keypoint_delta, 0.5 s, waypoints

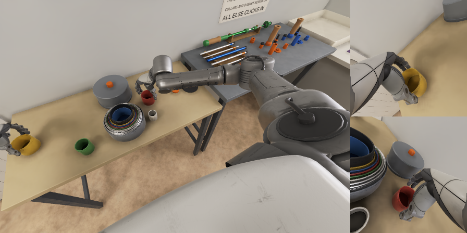R -148 570 538, 0 100 0, -85 0 53, 81, tips 11 2 134, 25 99 135, 7 100 135, -11 43 72. L -651 570 261, 0 100 1, 33 1 -95, 82, tips 10 -1 134, 26 -100 135, 7 -100 135, -11 -44 71. Base. Camera 627, 0 82 57, 100 0 0

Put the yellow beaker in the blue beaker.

R500501499493500506507499497t501506500i500495500m500495500r500500500 L500501500492499522507500477t500487500i499507500m499507499r500500498 B500500500
